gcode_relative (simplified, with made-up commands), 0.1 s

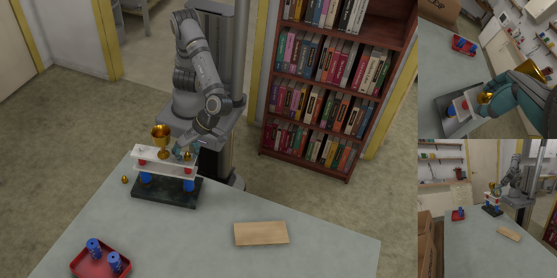R 388 162 1009, 0 0 -100, 62 -78 0, 34, tips 12 16 104, 17 64 105, 3 61 105. Base. Camera 1100 560 1954, -63 -28 -73, -41 91 0

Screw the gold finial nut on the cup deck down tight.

G91 G1 X-0.6 Y0.3 Z0.0 A-0.1 B0.0 C10.3 S32.2
